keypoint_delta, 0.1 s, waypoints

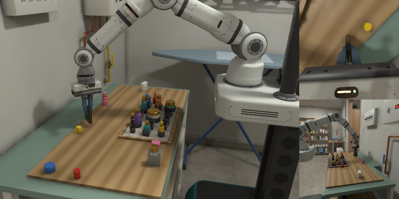R -245 460 1034, 0 100 0, -86 0 -52, 11. Base. Camera 544, 1 37 93, 100 -2 0

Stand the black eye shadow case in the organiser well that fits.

R583482523498500491500500510 B499500500
